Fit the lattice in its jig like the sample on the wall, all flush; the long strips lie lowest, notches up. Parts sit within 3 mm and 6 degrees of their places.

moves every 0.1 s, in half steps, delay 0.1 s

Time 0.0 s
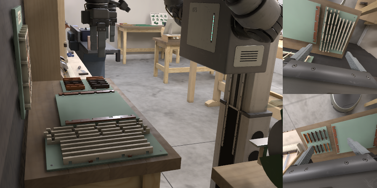C517 R462542601500600500532500405110e496446648 L466536473500600500532500405110e518458441

hold
B500500496
B500500485
B500500471
R501500504 B500500457
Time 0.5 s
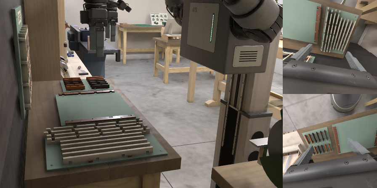C517 R464542605500600500529500404110e498446649 L464536476500600500529500404110e516458442

L500498506 B500500445
R502500506 L500498506 B500500436
B500500429
R502500501 L501500502 B500500428
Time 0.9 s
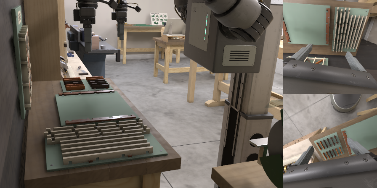C517 R476542626500600500512500401110e516446662 L454536499500600500512500401110e501458455

B500500427
B500500430
B500500435
B500500444
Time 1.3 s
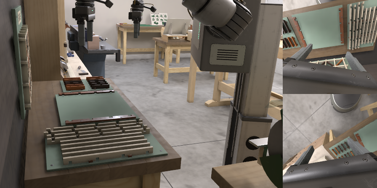C517 R497542648500600500491500400110e544447675 L448536529500600500491500400110e484459476

B500500456
L501500496 B500500469
B500500484
R496498495 L498500492
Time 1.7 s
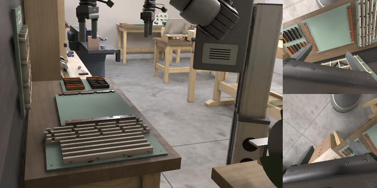C517 R510542658500600500479500402110e563447680 L447536546500600500479500402110e476458491

hold
L499500496
hold
hold
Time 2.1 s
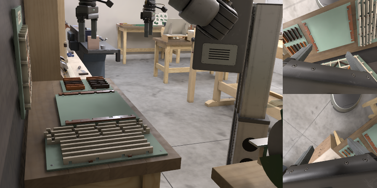C517 R510542657500600500479500402110e563446680 L447536546500600500479500402110e475458491

L506514486500512500460e501496483
L509530466500526500460e502494464
L513546446500550500460e497500449
L514552437500568500460e495508441
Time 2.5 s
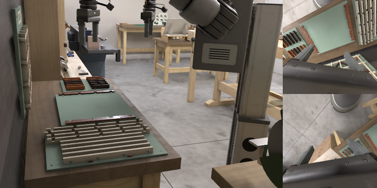C517 R510542658500600500479500402110e563446680 L448540542500600500467500406092e475458488

L518556436500578500460
L519556438500582500460
L519558438500582500460
L516558437500582500500
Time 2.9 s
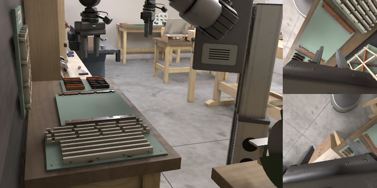C517 R510542658500600500479500402110e563446680 L451551529500600500423500436034e474460476

L516558437499582498500
L518558436499582498500
L518558436500582500500
L516556437500582500500
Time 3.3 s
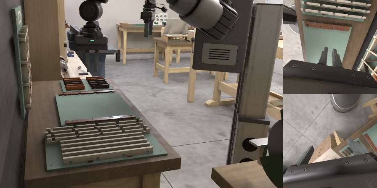C517 R510542658500600500479500402110e563446680 L455563516500600500401500487016e473466465

L518556436500582500500e497546442
L516556437500582500500e497558434
L518558436500582500500
L516560437500582500500e504556443
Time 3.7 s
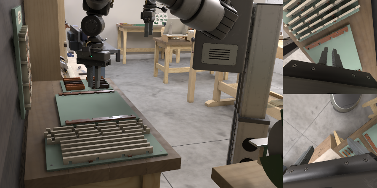C517 R510542658500600500479500402110e563447680 L458574504500600500409500542016e472474453

L517560438500582500500e507558441
L516562443500580500500e509558445
L514564448501576502500e510564451
L512566457501566502500e509562460
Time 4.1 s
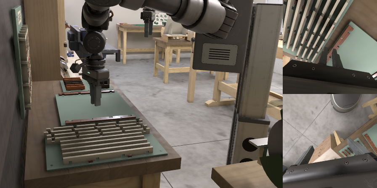C517 R510542658500600500479500402110e563446680 L461586492500600500445500583016e474486441

L508558470500544500500
L504544484498520501500
L503524495
hold
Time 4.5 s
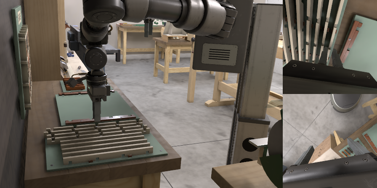C517 R510542657500600500479500402110e563447680 L463597487500600500468500595016e475496436

hold
hold
hold
L498520499502500499500
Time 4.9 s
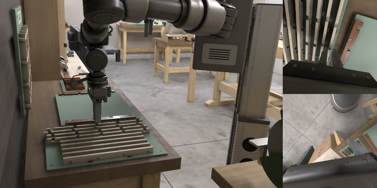C517 R510542658500600500479500402110e563447680 L463597487500600500468500595016e474496436

L498538499e498536499
L498538499e500542492
L498522501500500500484e500532494
L500508500e501514496
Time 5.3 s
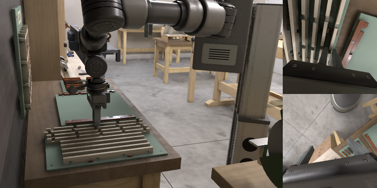C517 R510542658500600500479500402110e563447680 L462603487500600500468500595016e474501436

L502502499
hold
L500496500
L500474500
